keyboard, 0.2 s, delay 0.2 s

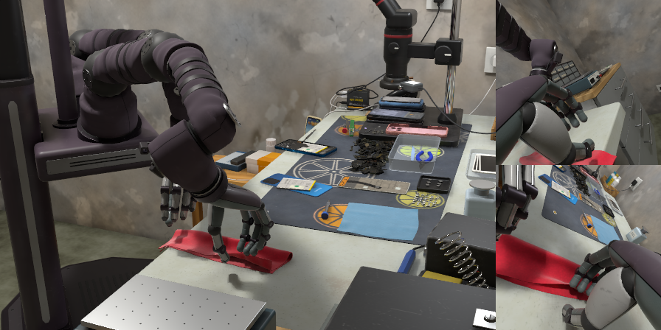R -40 530 1018, 3 100 3, 72 -4 69, 27, tips 15 21 139, 21 63 140, 4 63 140, -12 64 136, -27 66 120. L -166 508 1122, -9 77 -63, -11 62 78, 26, tips 15 -22 140, 21 -63 141, 4 -63 141, -13 -63 136, -27 -66 121. Camera 564, -1 34 94, 100 3 0

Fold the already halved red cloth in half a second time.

R> a4 r14 s3 e4 j1 L> x1
